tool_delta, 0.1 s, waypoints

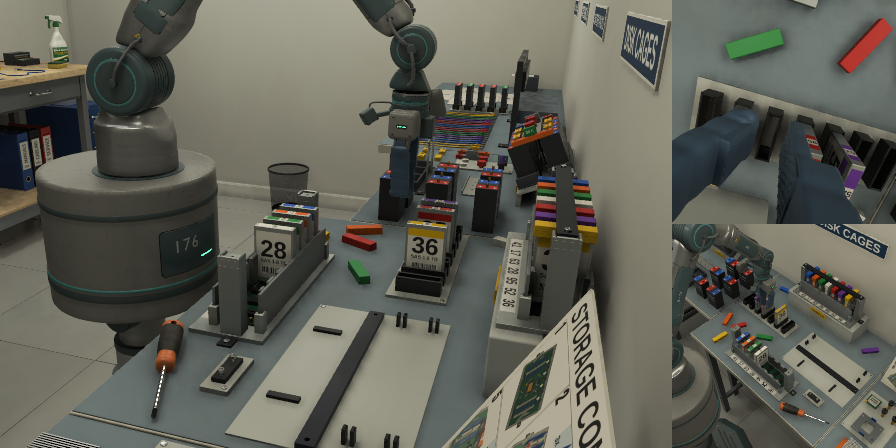R 130 337 1125, -1 100 0, 30 0 95, 21. Base. Camera 1343, 1 34 94, 100 -2 0

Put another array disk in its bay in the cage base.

R451544510499499499500 B500500500
